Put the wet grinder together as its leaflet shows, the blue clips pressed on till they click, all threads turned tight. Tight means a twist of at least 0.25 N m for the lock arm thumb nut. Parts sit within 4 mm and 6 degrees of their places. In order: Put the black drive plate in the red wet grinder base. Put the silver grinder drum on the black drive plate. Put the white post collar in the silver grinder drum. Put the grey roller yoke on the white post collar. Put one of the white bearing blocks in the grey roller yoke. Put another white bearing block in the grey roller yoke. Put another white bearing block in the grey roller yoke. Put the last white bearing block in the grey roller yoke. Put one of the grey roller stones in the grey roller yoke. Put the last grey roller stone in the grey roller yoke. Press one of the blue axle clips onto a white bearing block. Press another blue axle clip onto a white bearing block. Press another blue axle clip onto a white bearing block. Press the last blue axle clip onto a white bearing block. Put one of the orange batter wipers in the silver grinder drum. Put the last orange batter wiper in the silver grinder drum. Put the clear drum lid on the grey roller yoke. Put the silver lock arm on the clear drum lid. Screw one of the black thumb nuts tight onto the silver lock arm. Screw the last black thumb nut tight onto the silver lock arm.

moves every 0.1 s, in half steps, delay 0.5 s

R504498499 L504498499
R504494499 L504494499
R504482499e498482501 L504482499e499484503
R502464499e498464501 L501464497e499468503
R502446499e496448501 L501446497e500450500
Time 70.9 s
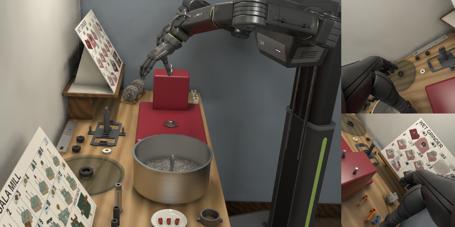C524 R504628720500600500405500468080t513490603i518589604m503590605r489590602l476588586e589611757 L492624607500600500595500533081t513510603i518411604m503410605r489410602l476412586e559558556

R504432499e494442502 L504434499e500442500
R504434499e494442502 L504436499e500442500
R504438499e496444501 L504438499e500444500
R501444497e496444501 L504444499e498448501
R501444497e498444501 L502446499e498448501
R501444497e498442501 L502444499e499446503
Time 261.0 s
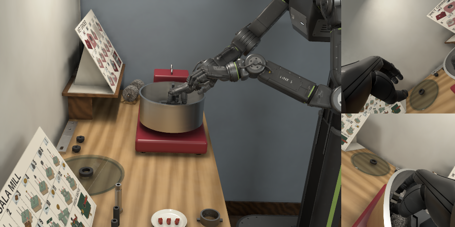C524 R510662613483595475402481495010t513523604i513554605m506538553r491535547l482535542e583611687 L526626581443582498582557502023t512478604i518443606m503443606r489442602l477441592e639620555

R494508508483500486500
R497506505
hold
hold
hold
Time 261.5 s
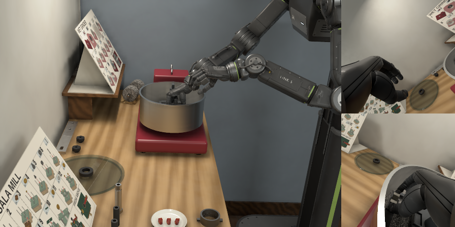C524 R509663614494593463400492497010t513523604i513554605m506538553r491535547l482535542e582611689 L526626581443582498582557502023t512478604i518443606m503443606r489442602l477441592e639620555

hold
Rt500509498i501491498r500501500
R503498501t500502500i500498500r500501500
Rt500499500i500501500r500499500
Rt500498500i500501500r500499500
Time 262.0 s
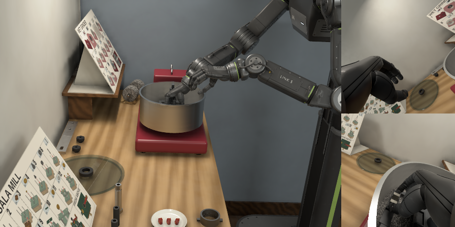C524 R509664614496591459400495497010t513523604i513554605m506538553r491535547l482535542e582610689 L526626581443582498582558502023t512478604i518443606m503443606r489442602l477441592e639620555

Rt500498500i500502500
Rt500497500i500502500
Rt500495500i500505500m500499503r500500502l500499502
Rt500496500m500499506r500499505l500498504
Rm500498506r500499504l500499503
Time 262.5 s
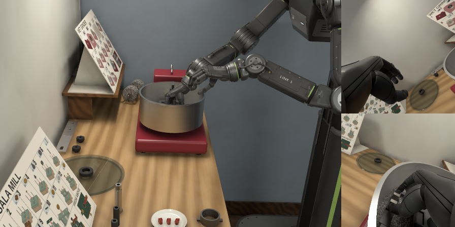C524 R509664614496591459400495497013t512521604i512556606m506538553r492535547l482535542e582610690 L526626581443582498582557502023t512478604i518443606m503443606r489442602l477441592e639620555

Rm499500506l501499505
R503486503t500497500i500503500r500500502
R505464503503500501500m500501503
R511436503508500506500m500500502r500500502e488492521
R520412504521502514500r500500502l500500501
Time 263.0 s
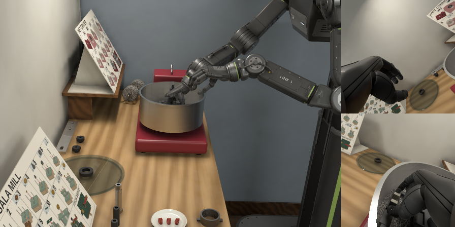C524 R509664614496591459400495497019t512516604i512561606m506536558r492534551l482534546e582611689 L526626581443582498582557502023t512478604i518443606m503443606r489442602l477441592e639620555

R529400506531504520500
R537398511539506523500r500500502
R543406529541506523500
R550420551542508520500
R556438572541506517500e576558495
